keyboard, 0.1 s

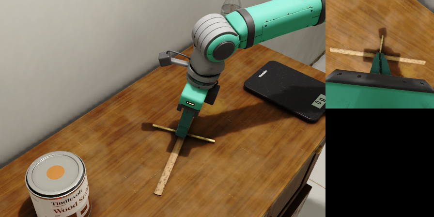R 68 659 646, -16 99 6, 32 0 95, 4. Camera 1537, 2 67 74, 100 -3 0

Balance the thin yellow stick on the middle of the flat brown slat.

> d1 w1 x4
